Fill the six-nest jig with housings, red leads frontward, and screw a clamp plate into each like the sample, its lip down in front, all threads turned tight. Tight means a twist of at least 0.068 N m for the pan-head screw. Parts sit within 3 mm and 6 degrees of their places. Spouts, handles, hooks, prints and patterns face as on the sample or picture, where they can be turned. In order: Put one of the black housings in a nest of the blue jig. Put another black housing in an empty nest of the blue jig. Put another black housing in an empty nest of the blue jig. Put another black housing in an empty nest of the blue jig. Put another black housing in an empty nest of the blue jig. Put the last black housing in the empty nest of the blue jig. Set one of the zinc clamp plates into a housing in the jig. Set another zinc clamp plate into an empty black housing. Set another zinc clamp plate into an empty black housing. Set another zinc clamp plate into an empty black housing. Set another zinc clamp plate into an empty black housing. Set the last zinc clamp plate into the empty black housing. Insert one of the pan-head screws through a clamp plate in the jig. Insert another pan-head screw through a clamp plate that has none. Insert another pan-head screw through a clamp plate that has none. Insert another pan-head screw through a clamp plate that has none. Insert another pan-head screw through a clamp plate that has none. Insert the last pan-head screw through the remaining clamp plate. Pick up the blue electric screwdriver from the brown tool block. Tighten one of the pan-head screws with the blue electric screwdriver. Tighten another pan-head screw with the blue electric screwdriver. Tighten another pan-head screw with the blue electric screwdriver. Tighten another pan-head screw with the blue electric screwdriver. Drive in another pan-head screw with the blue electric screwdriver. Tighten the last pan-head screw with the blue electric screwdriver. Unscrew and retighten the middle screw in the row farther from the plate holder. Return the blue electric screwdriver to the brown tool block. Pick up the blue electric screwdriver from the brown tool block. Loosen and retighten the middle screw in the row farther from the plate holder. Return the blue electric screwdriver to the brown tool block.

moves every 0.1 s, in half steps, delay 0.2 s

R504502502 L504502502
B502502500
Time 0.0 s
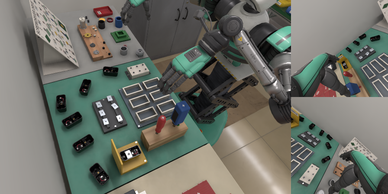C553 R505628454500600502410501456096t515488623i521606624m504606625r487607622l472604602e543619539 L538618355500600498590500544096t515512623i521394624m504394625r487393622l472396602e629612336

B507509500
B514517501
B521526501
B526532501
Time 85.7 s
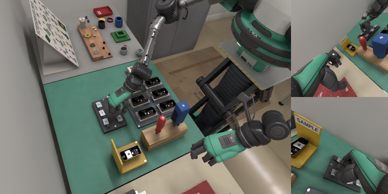C553 R492684361506599486408501462004t515533624i516560626m506544574r490540566l479539559e540612458 L564646307500600501598500519054t515488624i523419625m506419626r490460566l479460559e671576289

hold
R503502504
hold
hold
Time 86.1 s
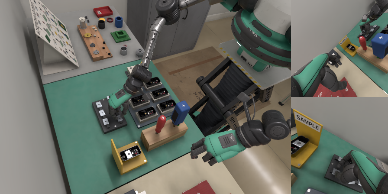C553 R492686361506599486408500462004t515533624i516560626m506544574r490540566l479539559e541612456 L564646307500600501598500519054t515488624i523419625m506419626r490460566l479460559e671576289

hold
R504506506
R505514509
R503518508
R504516506502500501500
hold
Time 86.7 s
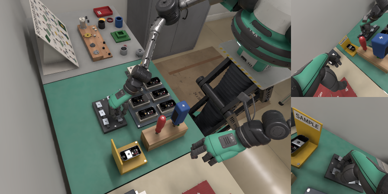C553 R492688362506599486408500462004t515533624i516560626m506544574r490540566l479539559e541613457 L564646307500600501598500519054t515488624i523419625m506419626r490460566l479460559e671576289

hold
hold
hold
Rt500504500i500495500
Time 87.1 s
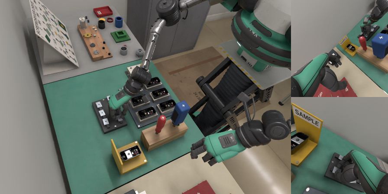C553 R492690362505599487408500462004t515533624i516560626m506544574r490540566l479539559e542614456 L564646307500600501598500519054t515488624i523419625m506419626r490460566l479460559e671576289

hold
Rt500504500i500499499
Rt500501500i500499499
Rt500504499i501493498m500500499
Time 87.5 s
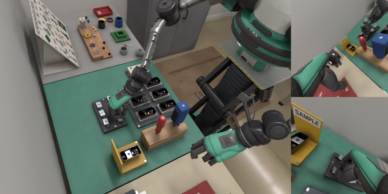C553 R492689362506599487408500462001t515535624i516558626m506544574r490540566l479539559e542614456 L564646307500600501598500519054t515488624i523419625m506419626r490460566l479460559e671576289

Rt501508497i502489497m500500497r500500497l500501498
Rt501509497i502488497l501500497
Rt501511496i502488496m500500497
Rm500500497r500500497l501501498
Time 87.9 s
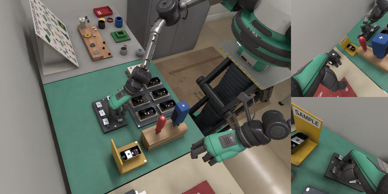C553 R492689362505599487408500462000t515536624i516556625m506544573r490540565l479539559e542614456 L564646307500600501598500519054t515488624i523419625m506419626r490460566l479460559e671576289

Rm500500497l500500498
Rm500500497r500500497l500500498
R504500502m500500497r500500497l500500498
R504494502
